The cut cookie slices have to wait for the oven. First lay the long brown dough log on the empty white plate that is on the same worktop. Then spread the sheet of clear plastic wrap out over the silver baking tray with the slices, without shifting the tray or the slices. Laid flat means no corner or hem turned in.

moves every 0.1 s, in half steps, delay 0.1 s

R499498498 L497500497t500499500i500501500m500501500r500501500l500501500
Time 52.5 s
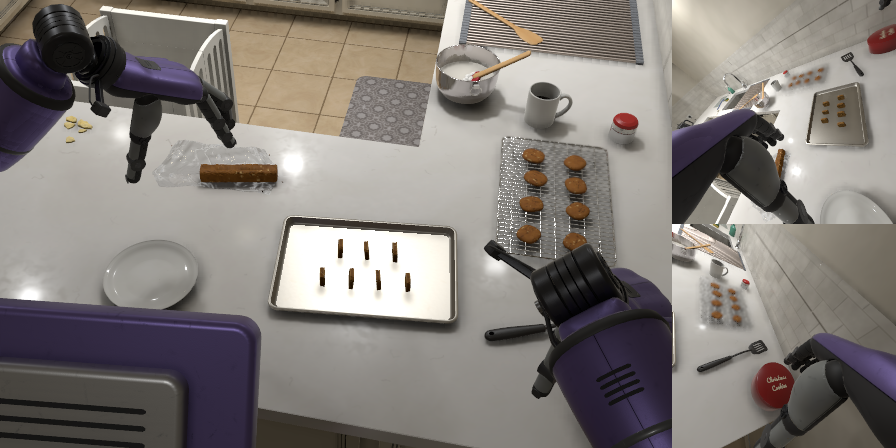C546 R601758433500600500583500556168t526482716i537682718m507683719r478684713l451681680e590697292 L425750543500600500417500444168t526518716i537318718m507317719r478316713l451319680e314758493

L499502504500496500500t500491501i500509501m500509500r500509500l500506504
L500510515500492500500t500488501i500514501m500512500r500512500l500508504
L500524527500484500500t500485501i500513500m500512500r500512500
L502536542500476500500t500487500i500511500m500512500r500512500
L503546555501470498500t500487500i500512500m500512500r500512500l500501501
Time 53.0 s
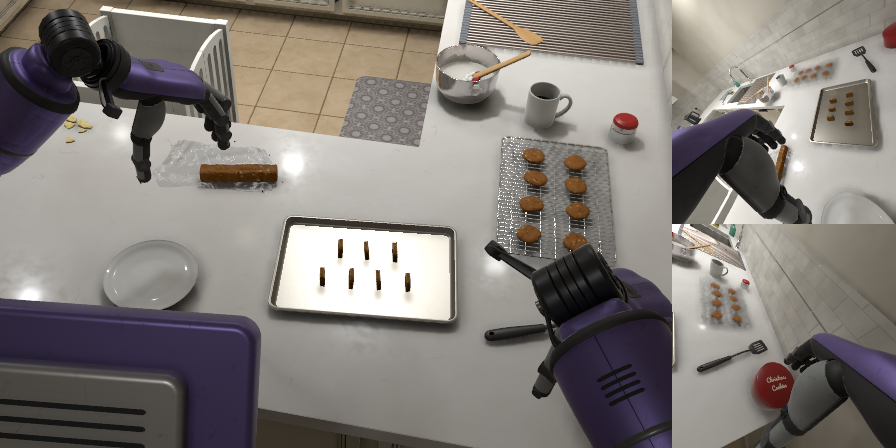C546 R601758433500600500583500556168t526482716i537682718m507683719r478684713l451681680e590697291 L425754548499600500423499437144t527503718i537334719m507331719r478330713l451328684e314759493

L503550559502468499500t500488500i500512500m500512500r500512500l500501501
L503552559502466499500t500487500i500512500m500512500r500512500l501504502
L505550560504466499500t500489500i500512500m500512500r500512500l501509504
R497498497 L503550559504466499500t500490500i500512500m500512500r500512500l500510504
L503550561504466499500t500491500i500512500m500512500r500512500l500510504
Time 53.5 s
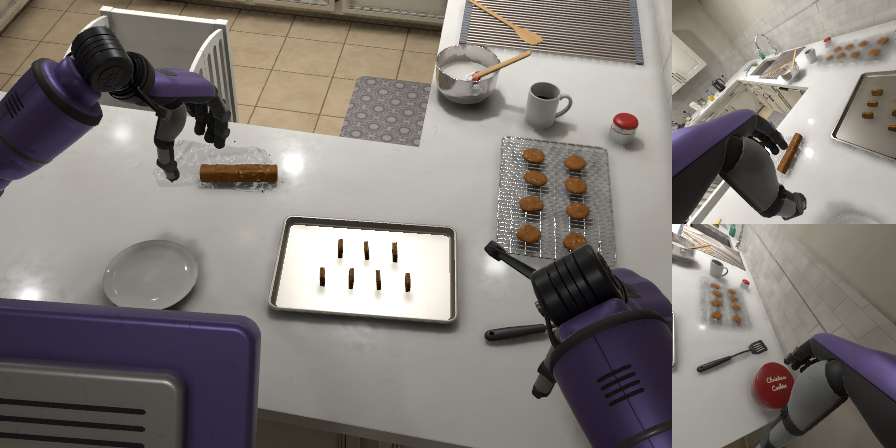C546 R601758433500600500583500556168t526482716i537682718m507683719r478684713l451681680e591697291 L427768564499600498446498416104t527483718i537354719m507351719r478351713l452335688e314759493

L503550561504466499500t500491500i500512500m500512500r500512500l500509503
L503550561507466498500t500491500i500511500m500512500r500512500l500513502
L503550561507466498500t500491500i500505500m500505500r500505500l500513500
L503550559507466498500t500492500i500503500m500505500r500505500l500510499
L503548559506468500500t500500499i500503500m500501500l500512499
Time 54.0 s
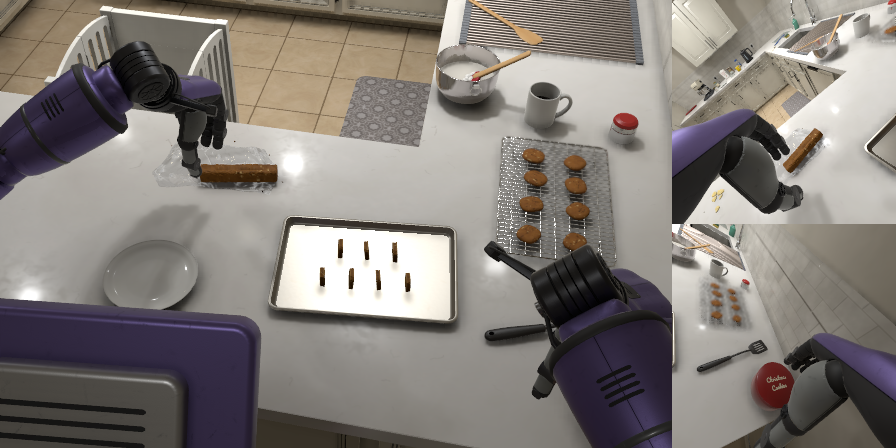C546 R601758433500600500583500555168t526482716i537682718m507683719r478684713l451681680e591697291 L428781580499600497473497404075t527470718i537370719m507368719r478367713l452353692e316752496

L502546557506468500500t500493499i500507499m500505499l500510500
L503536547507474498500t499500500i500501500m500501500l500505500
L499524531507482498500t500492500i500502500m500502500l500502500
L497512516507490498500t500501501i500496501m500500501
Li500497500
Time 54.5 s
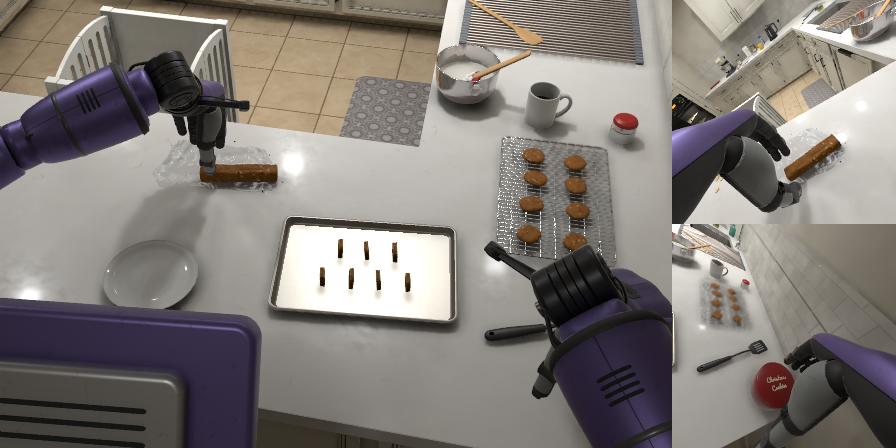C546 R601758433500600500583500556168t526482716i537682718m507683719r478684713l451681680e591697291 L430793594499600498500498400063t527462717i537374719m507371719r478370713l452366691e321739500

hold
hold
Lt500501500
hold
hold
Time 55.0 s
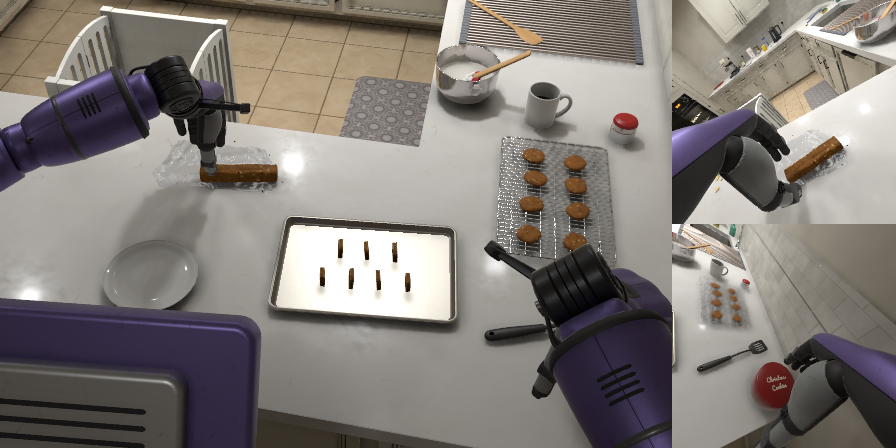C546 R601758433500600500583500556168t526482716i537682718m507683719r478684713l451681680e591697291 L430793595500600500500500400068t526465718i537371719m507371720r478370713l452366691e320740500

L497496495
hold
L497496497
hold
hold
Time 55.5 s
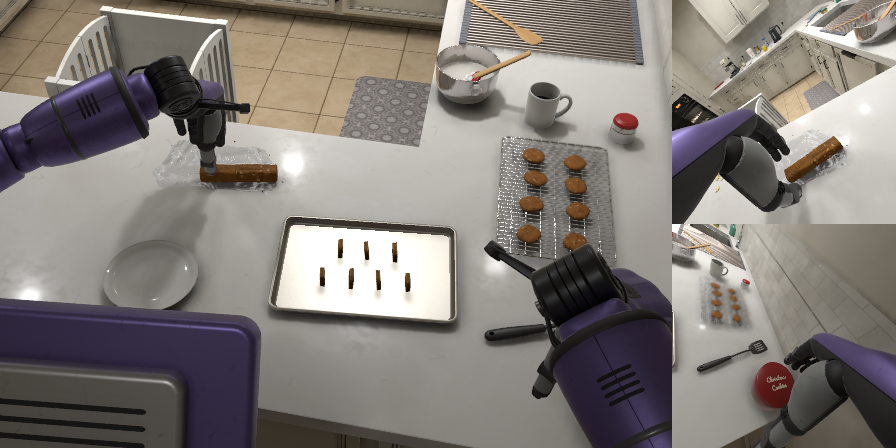C546 R601758433500600500583500556168t526482716i537682718m507683719r478684713l451681680e591697291 L430793595500600500500500400068t526465718i537371719m507371720r478370713l452366691e320740500

L507506504t500499500m500501500r500502500l500502500
L519514512t500495499i500502500m500502499
L534526525t500499500m500501500
L547534531e572408532
L547538531e580418532
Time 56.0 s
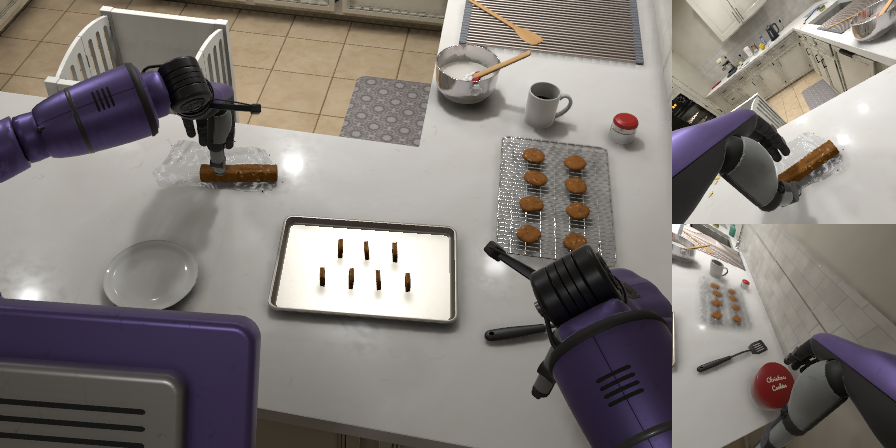C546 R601758433500600500583500555168t526482716i537682718m507683719r478684713l451681680e591697291 L435796598500600499500499400064t526462717i537372719m507372719r478371713l452368691e324733502

L539540524t500498500i500502500m500503500r500503500l500503500e572436525
L522542517505500497500t500496499i500501500m500502499e553462518
L507544506t500498500i500502500m500502500l500502500
L500538500t500497500m500501500
L497526497t500501500i500499500m499500500
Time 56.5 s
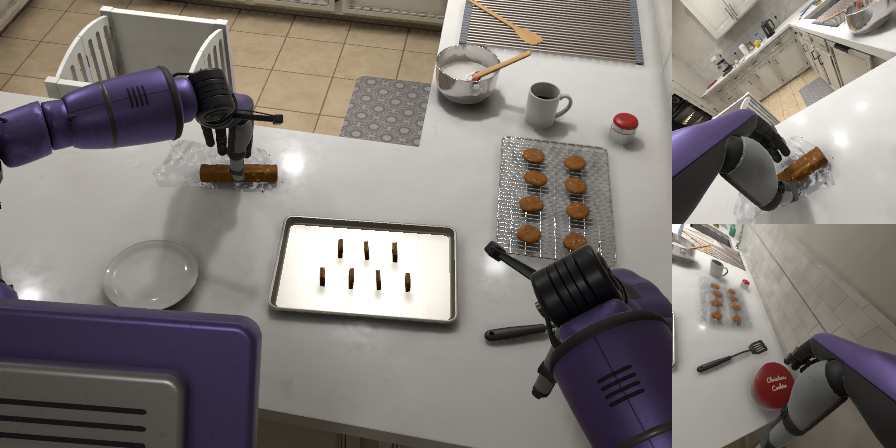C546 R601758433500600500583500556168t526482716i537682718m507683719r478684713l451681680e591697291 L443810604498600498500498400060t526461717i537375719m507375719r478374713l452371691e336722506

L497510497t500501500i501500500
hold
Li500501500
Lm501500500
L497498497
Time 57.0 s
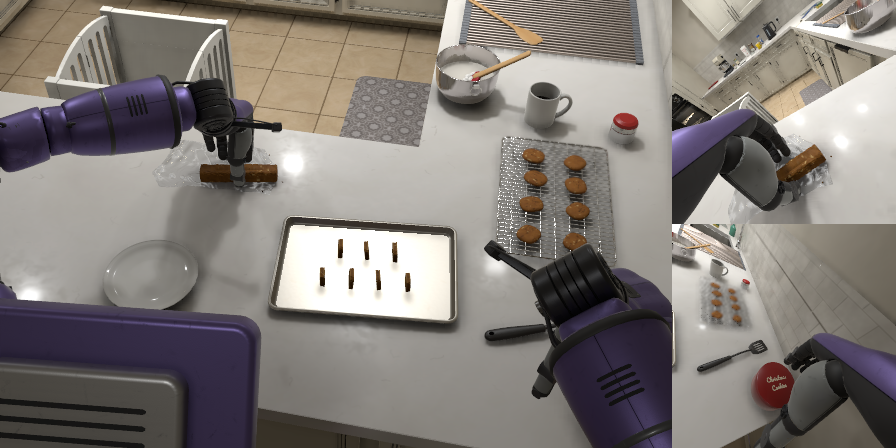C546 R601758433500600500583500556168t526482716i537682718m507683719r478684713l451681680e591697291 L444812604500600500500500400061t526461717i537375719m506375719r478374713l452371691e334724506

L497500497
L497504497
L496506499
L496506499
L497506497
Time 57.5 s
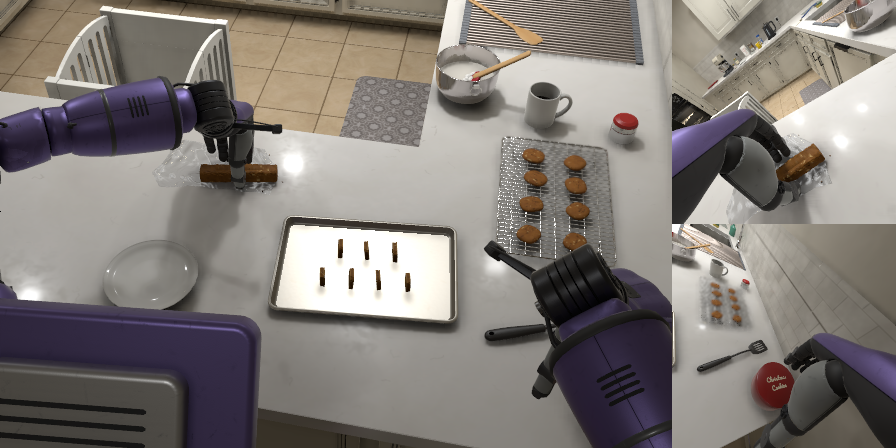C546 R601758433500600500583500556168t526482716i537682718m507683719r478684713l451681680e591697291 L444814604500600500500500400060t526461717i537375719m507375719r478374713l452371691e335724506

L495510496
L499498498500500500500
L497498497
hold
hold
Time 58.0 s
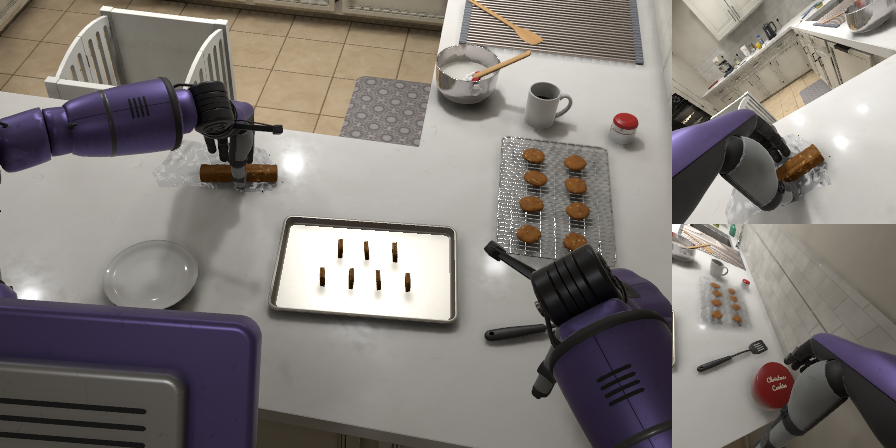C546 R601758433500600500583500556168t526482716i537682718m507683719r478684713l451681680e591697291 L444814604500600500500500400061t526461717i537375719m507375719r478374713l452371691e335724506

hold
R499498498
hold
L494494498
L494490498t500498500i500502500m500502500r500502500l500503500
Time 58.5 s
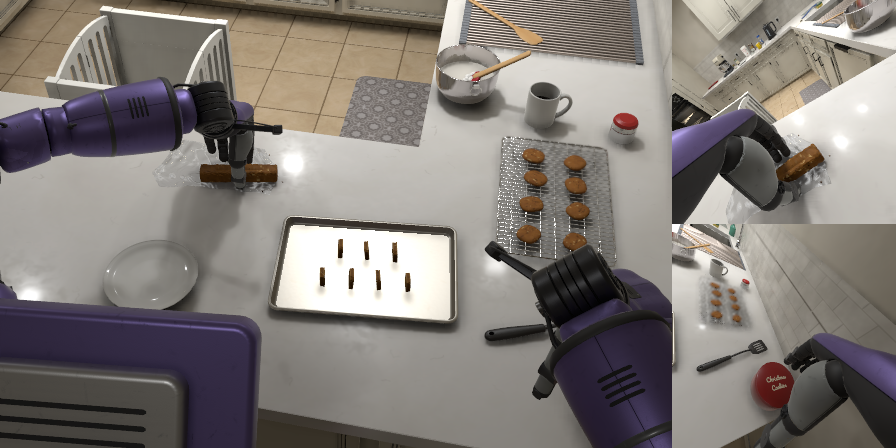C546 R602758433500600500583500556168t526482716i537682718m507683719r478684713l451681680e591697291 L444814604500600500500500400061t526461717i537375719m507375719r478374713l452371691e335724506

Lt500490500i500510500m500511500r500511500l500512500
Lt500489500i500511500m500512500r500512500l500513500
Lt500489500i500512500m500512500r500512500l501512500
Lt500490500i500505500m500505500r500505500l501505500
Lt500497500i500505500m500505500r500505500l500504500
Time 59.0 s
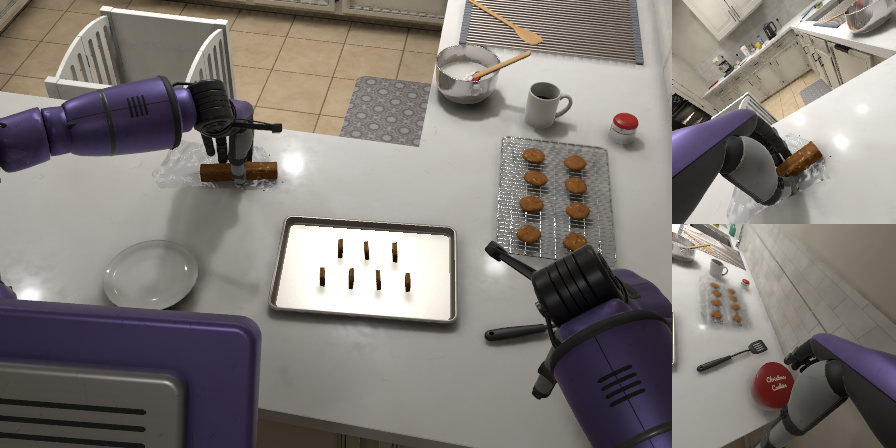C546 R602758433500600500583500556168t526482716i537682718m507683719r478684713l451681680e591697291 L444813604500600500500500400036t527450718i537388720m507389719r478388713l452386691e334724506

Li500503499m500501500r500505500l500505500
Lt500494498i500506499m500503499r500506500l500505500
Lt501490498i500507499m500503499l500504500
Lt501489497m500503499
Li499507498
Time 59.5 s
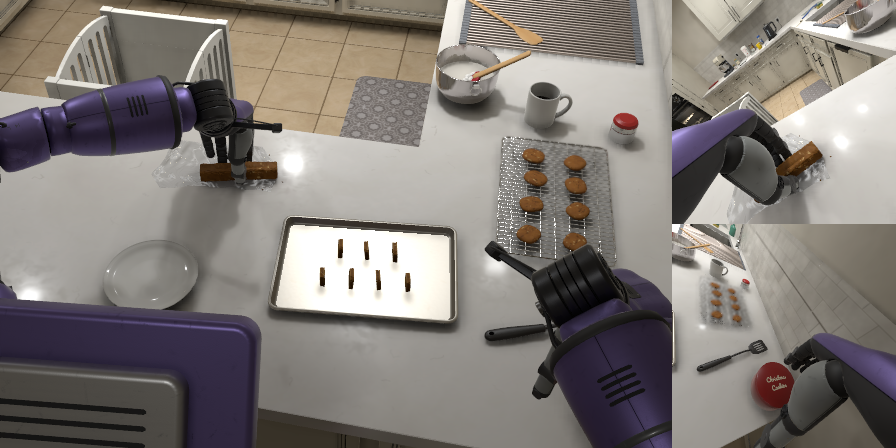C546 R602758433500600500583500556168t526482716i537682718m507683719r478684713l451681680e591697291 L444812604500600500500500400034t526450718i537389720m507391719r478394713l452392691e334724506

Lm500504499r500502500
hold
Lm500503499
hold
hold
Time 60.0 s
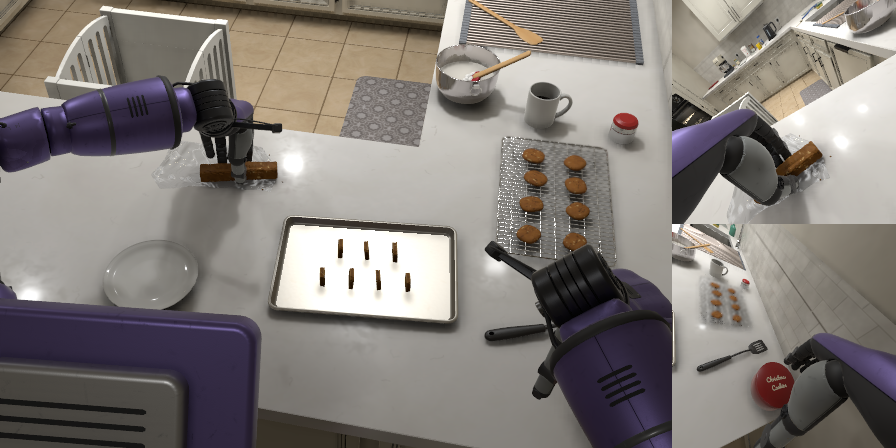C546 R602758433500600500583500556168t526482716i537682718m507683719r478684713l451681680e591697291 L444813604500600500500500400032t527449717i536390720m507391719r478395713l452393691e334724506

L495488496
L495476494
L492456491
L490442485
L482436468
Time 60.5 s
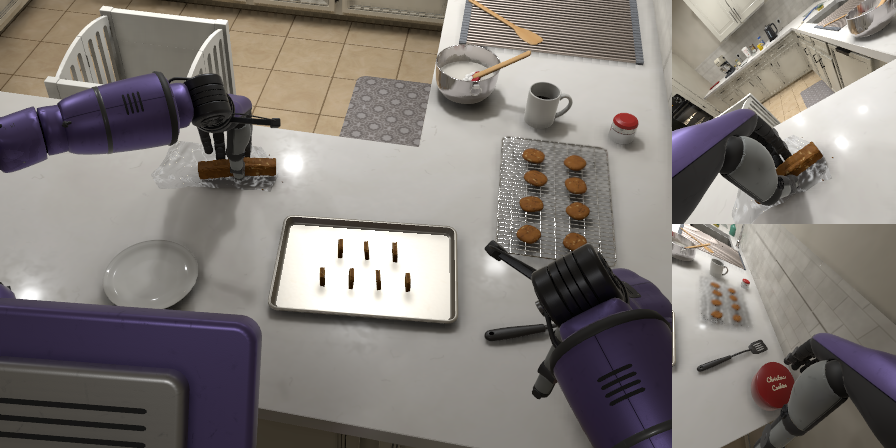C546 R602758433500600500583500556168t526482716i537682718m507683719r478684713l451681680e591697291 L443808603500600500500500400032t527449717i536390720m507392719r478395713l452393691e333724505

L474440448498502501500
L463452429498506501500
L458468417495514503500
L457486412495522503500
L460498417493528504500e469552478
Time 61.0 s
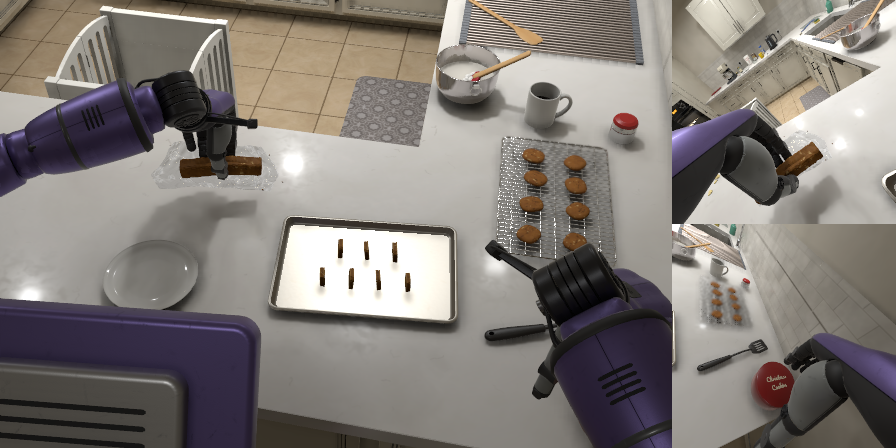C546 R601758433500600499583501556168t526482716i537682718m507683719r478684713l451681680e590697292 L435794586501600503494503400032t527448717i536390720m507392719r478395713l452393691e320741499

L458506415491530503500e470542474
L460506409491534503500e471546471
L457504406493536504500e476552468
L456506403493536504500
L456504402493536504500
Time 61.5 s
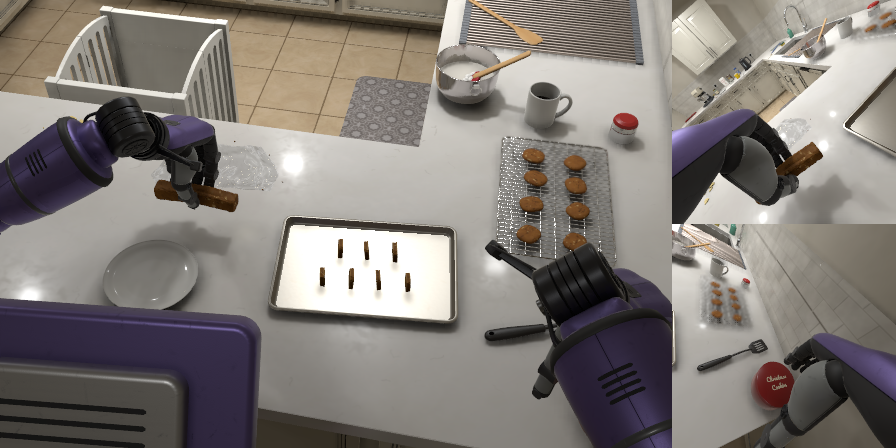C546 R601758433500600499583501556168t526482716i537682718m507683719r478684713l451681680e590697292 L424795563501600504465504406031t527448717i536390720m507392719r478396713l452393691e306770485

L456504402491538503500
L456504403491538503500e482538463
L456504403491536503500e481528465
L457504404493534504500e486524469
L458502408493534504500e490520472
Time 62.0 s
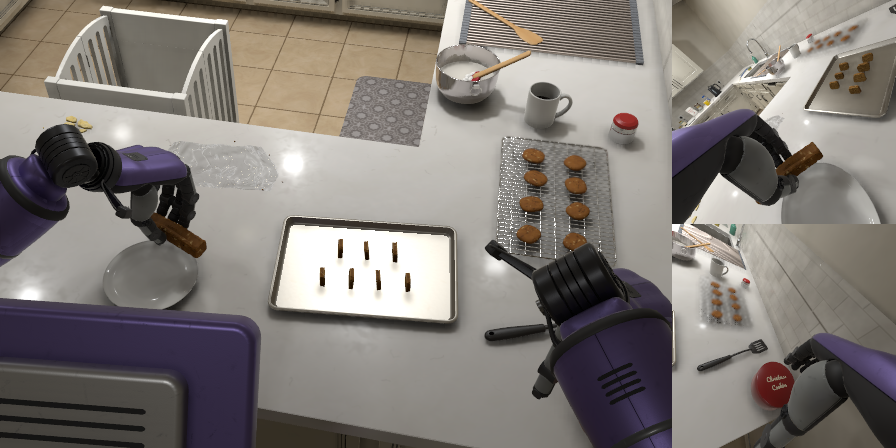C546 R601758433500600499583501556168t526482716i537682718m507683719r478684713l451681680e590697292 L413797539501600503438503421031t527448717i536390720m507392719r478396713l452393691e299792466

L464502423491530503500
L474500446491520503500
L486500471491512503500
L493498488
hold
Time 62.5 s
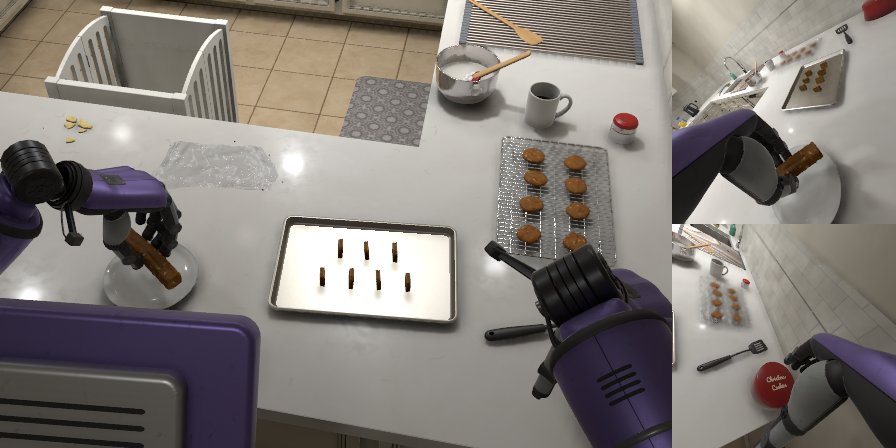C546 R602758433500600500583500556168t526482716i537682718m507683719r478684713l451681680e591696291 L405798522501600502422502437031t527448717i536390720m507392719r478396713l452393691e296802454

hold
L499506498
L499518496
L500532494
L500536492
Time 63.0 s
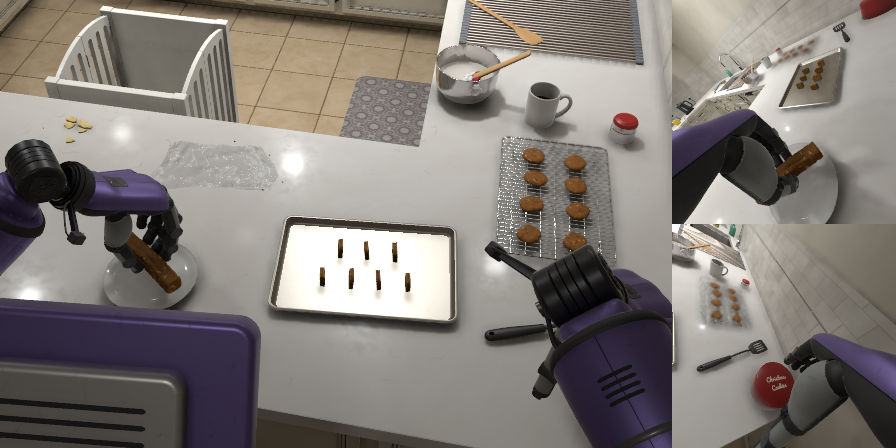C546 R602758433500600500583500556168t526482716i537682718m507683719r478684713l451681680e591696291 L405800521500600499422499437031t527448717i536390720m507392719r478396713l452393691e296801454

L498534493
L497526495
L496516499
L498510499
L499504498t500496499i500501499m500498499r500496500l500495501
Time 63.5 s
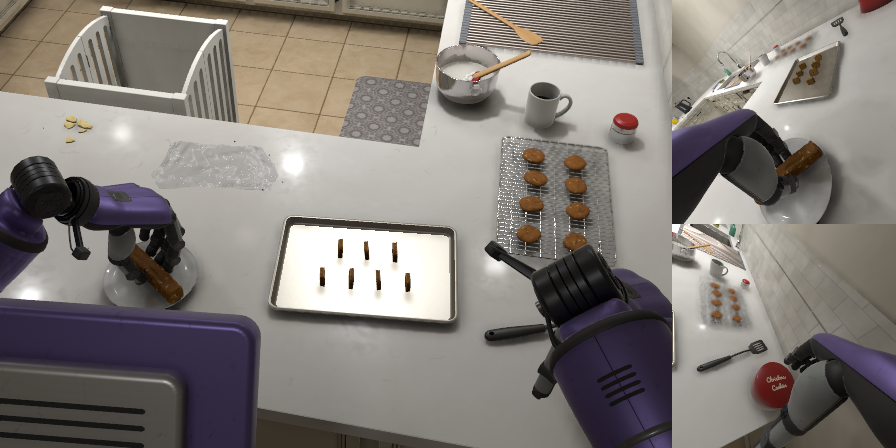C546 R602758433500600500583500556168t526482716i537682718m507683719r478684713l451681680e591696291 L405809521500600499422499437031t527448717i536390719m507392719r478396713l452393691e295805448

Lt500504500i500493500m500491500r500487500l500486501
Lt500510500i500488500m500486500r500488499l501485500
Lt500512501i500489500m500487501r500487499l500487499
Lm500494500r500491500l500492499
hold
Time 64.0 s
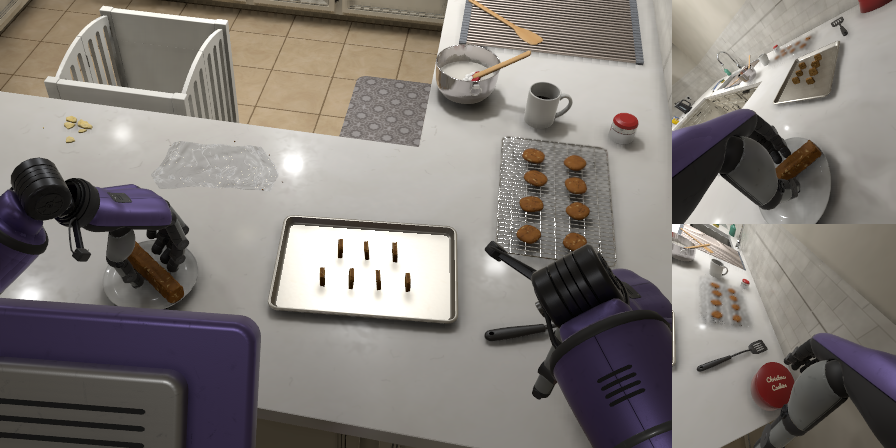C546 R602758433500600500583500556168t526482716i537682718m507683719r478684713l451681680e591697291 L405809520500600499422500437055t526458717i537378719m507377719r478380712l452375691e295806448

hold
hold
hold
L498488499
L498474499
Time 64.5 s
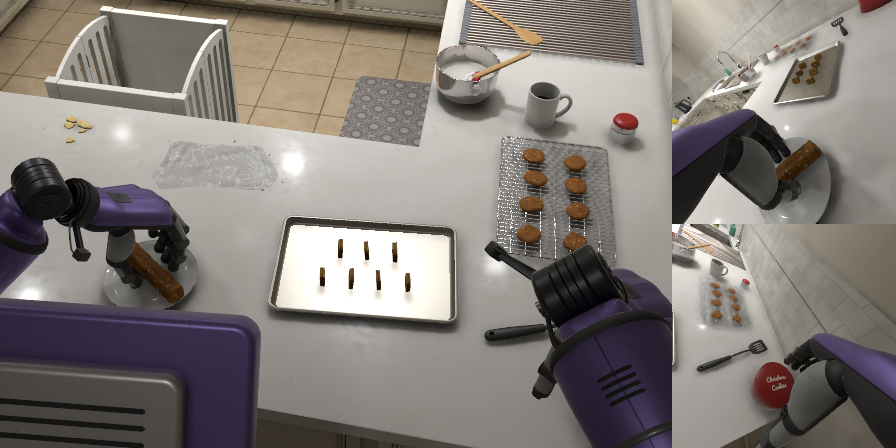C546 R602758433500600500583500556168t526482716i537682718m507683719r478684713l451681680e591697291 L405809520500600499422499437057t526460718i537377719m507377719r478376713l452372691e295806448

L498458506
L497452516500502500500t500497500i500503500m500503500r500503500l500503500
L496458541t500495499i500501500m500501500
L497470566500504500500t500497500i500502500m500502500e510446565
L497482587500504500500t500497500m500499500e510444565
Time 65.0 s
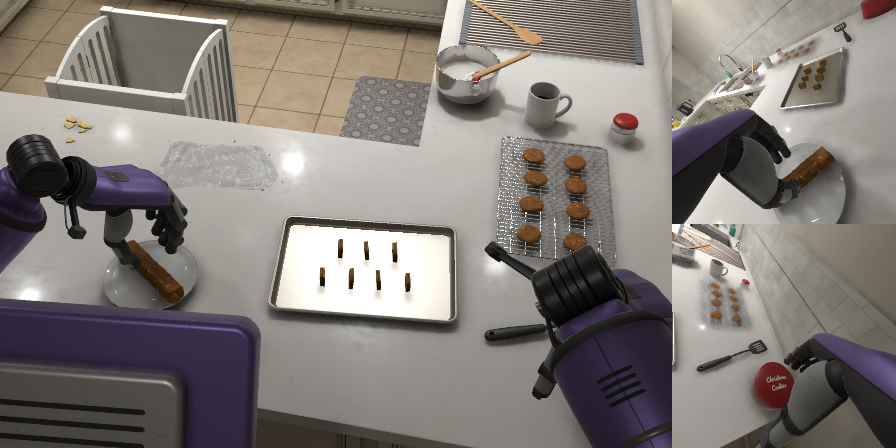C546 R602758433500600500583500556168t526482716i537682718m507683719r478684713l451681680e591696291 L405799527500600500421500438052t527456717i537379719m507379719r478379713l452375691e297801455

L497490595500504500500t500495500i500502500m500501500e515448563
L497492601502504499500t500499500i500501500e518452558
L497492601507504498500t500502500e518452553
L496494599507502498500e518450551
L496494599507502498500
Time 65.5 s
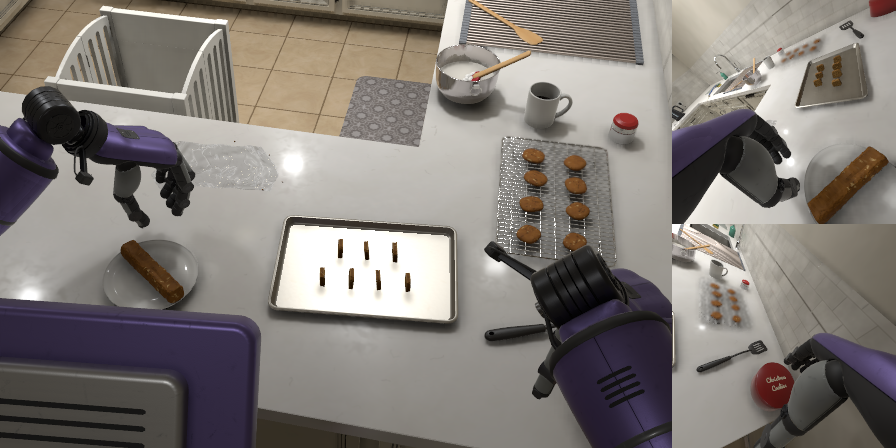C546 R601758433500600500583500556168t526482716i537682718m507683719r478684713l451681680e591697291 L405796553499600497417498444049t526455718i536380719m507379719r478379713l452375691e300788470

L495492601509502498500t500501500
L495494601509502498500
L495494601509502498500
L495494601509500498500
L496498599509500498500e526430545
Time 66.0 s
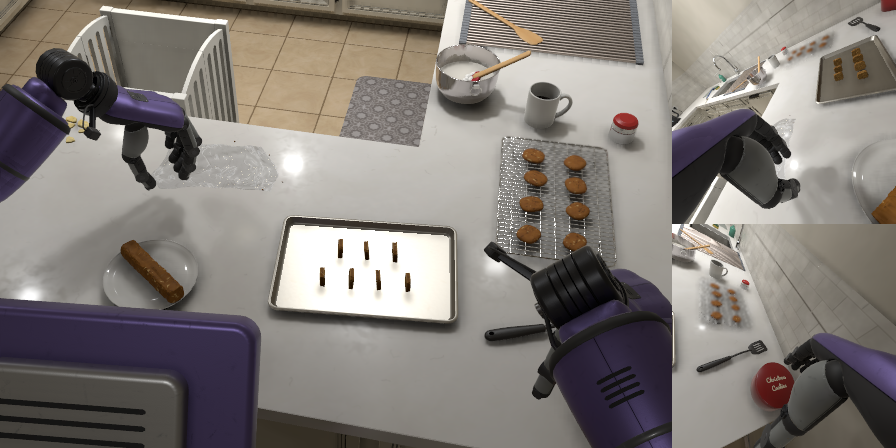C546 R602758433500600500583499555168t526482716i537682718m507683719r478684713l451681680e591697291 L405795581499600496415497448050t526456718i536380719m507380719r478379713l452375691e306774483

L495506594509502498500e524430538
L494522584511502497500e523440534
L494536575
L494536555
L494526534509498498500
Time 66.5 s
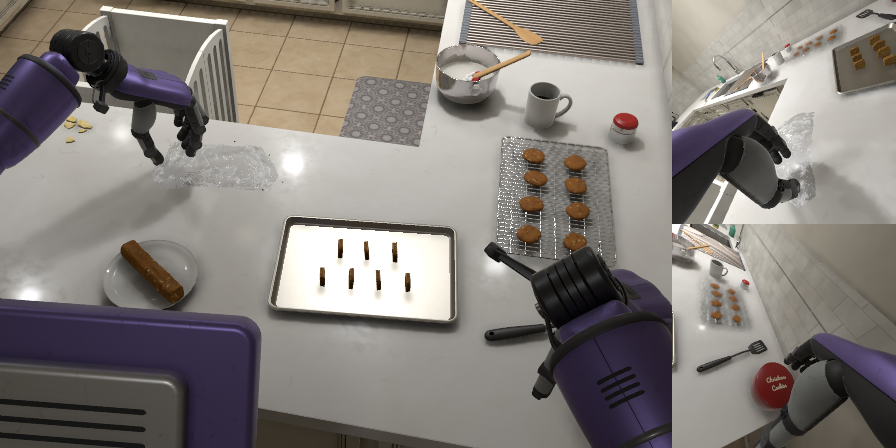C546 R601758433500600500583500556168t526482716i537682718m507683719r478684713l451681680e591697291 L405800604500600497413498451050t526456718i536380719m507380719r478379713l452375691e313757493

L494512513
hold
hold
hold
L501500496502500499500
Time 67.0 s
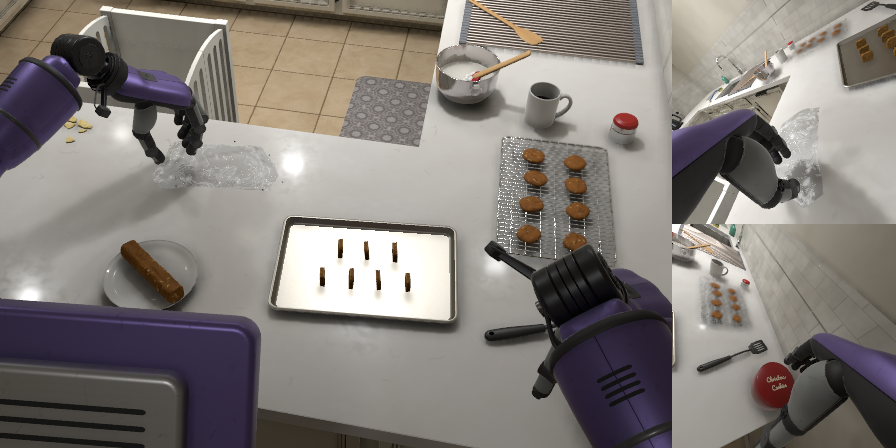C546 R601758433500600500583500556168t526482716i537682718m507683719r478684713l451681680e591697291 L404802607500600500413500451050t526456718i536380719m507380719r478379713l452375691e313757493

hold
L499502496
L498510493
L497522489
L498532485
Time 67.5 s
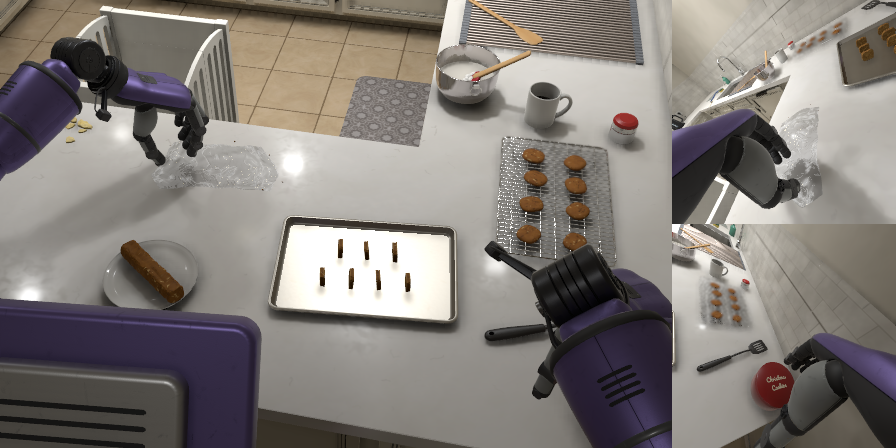C546 R601758433500600500583500556168t526482716i537682718m507683719r478684713l451681680e591697291 L405804607501600501413501451050t526456718i536380719m507380719r478379713l452375691e313759493

L498534487
L498528491
L500520494
L500512494
L499506496
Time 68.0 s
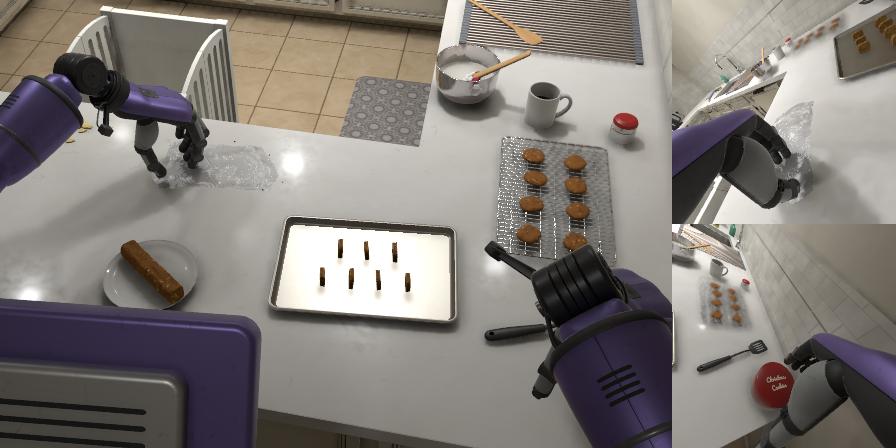C546 R601758433500600500583500556168t526482716i537682718m507683719r478684713l451681680e591697291 L404812606501600501413501451050t526456718i536380719m507380719r478379713l452375691e311763490

hold
hold
hold
hold
hold
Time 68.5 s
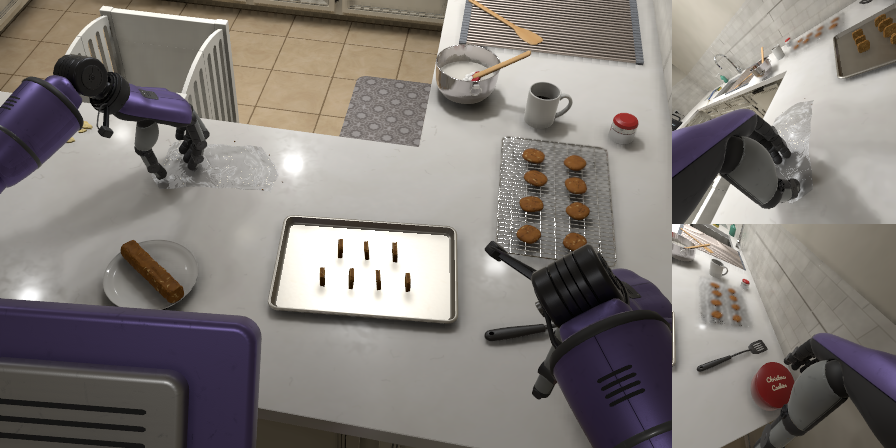C546 R602758433500600500583500556168t526482716i537682718m507683719r478684713l451681680e591697291 L404813606501600501413501451050t526456718i536380719m507380719r478379713l452375691e311764490

L502498494
hold
hold
hold
L501498496
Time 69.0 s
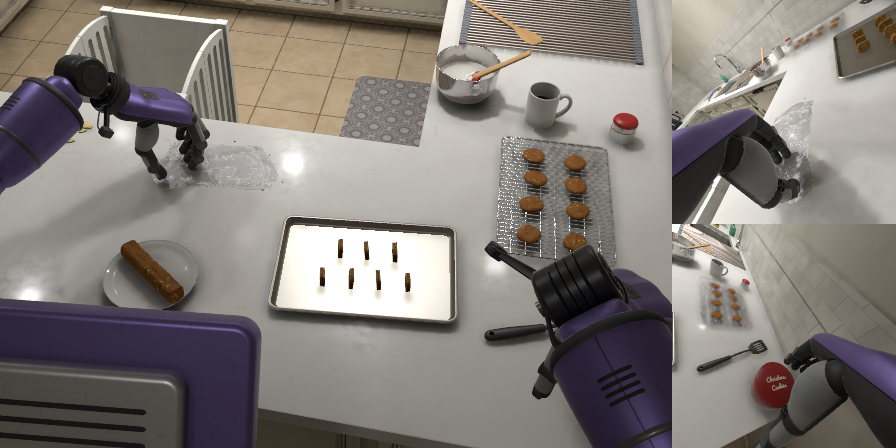C546 R602758433500600500583500556168t526482716i537682718m507683719r478684713l451681680e591697291 L404813605501600501413501451050t526456718i536380719m507380719r478379713l452375691e311764490

L501502496
L501504496
L499504496
L499506496
hold
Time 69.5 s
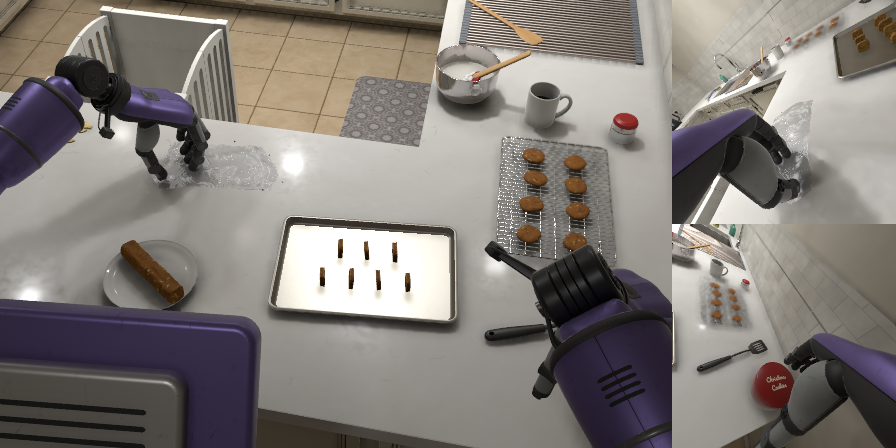C546 R602758433500600500583500556168t526482716i537682718m507683719r478684713l451681680e591697291 L405813605501600501413501451050t526456717i536380719m507380719r478379713l452375691e311764490

hold
hold
hold
hold
Lt500499500r500505500l500506500
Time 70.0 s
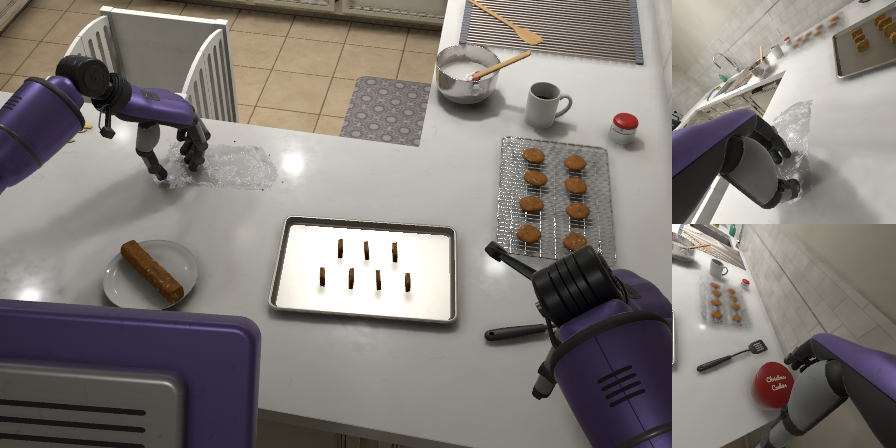C546 R602758433500600500583500556168t526482716i537682718m507683719r478684713l451681680e591697291 L405814605500600500413500451050t526456717i536380719m507380719r478379713l452375691e311763491

Lt501495499i500502500m500501500
Lt501490498i500504499m500502499
Lt501488498i500505499m500503499
Li500505499r500501500
L499506496t500495499m500502500l500501500
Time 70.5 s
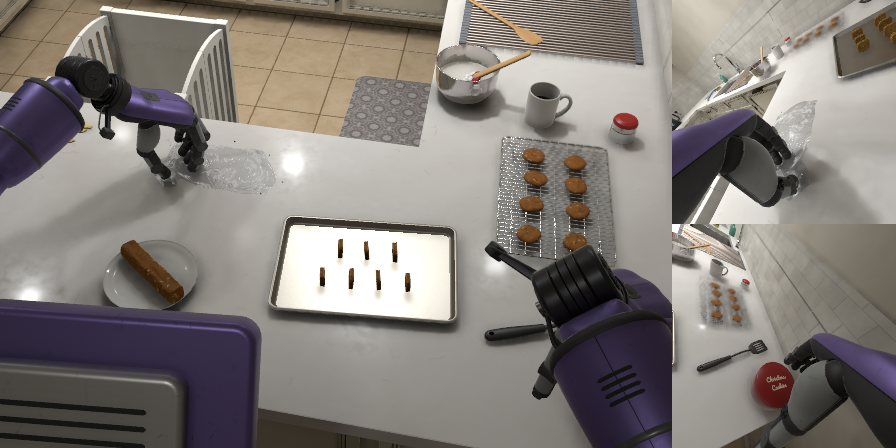C546 R602758433500600500583500556168t526482716i537682718m507683719r478684713l451681680e591697291 L405814605501600501413501451038t527447716i536384718m507382718r478384713l452381691e311764490

Lt500496499i500503499m500502500r500502500l500502500
L499504498t500496499i500503500m500502500r500502500
L499504498t500497500r500502500l500502500
Lt500497500m500501500
Lt500498500i500502500m500502500r500502500l500502500
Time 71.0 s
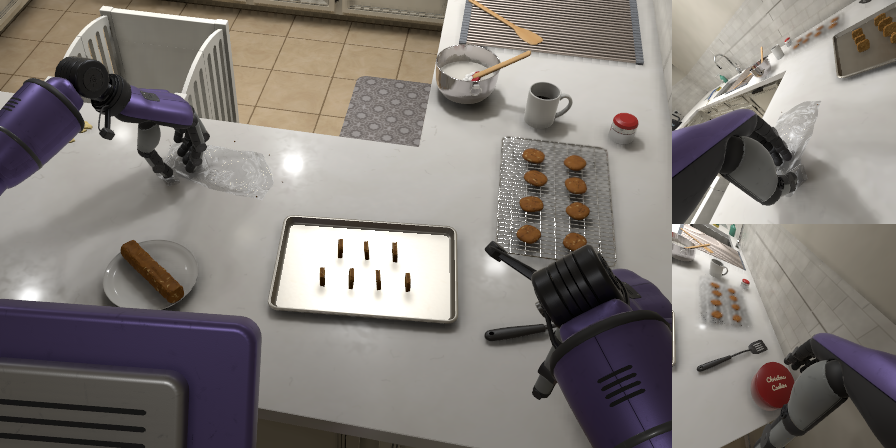C546 R602758433500600500583500556168t526482716i537682718m507683719r478684713l451681680e591697291 L405814605501600501413501451030t527443715i536389718m507385718r478387713l452383691e311764490

Lt500497500r500502500l500502500
Lm500502500r500502500l500502500
Lt500497500i500502500m500502500r500502500l500502500
Lt500497499i500502500m500502500r500502500l500502500
Lt500496499i500502500m500502500
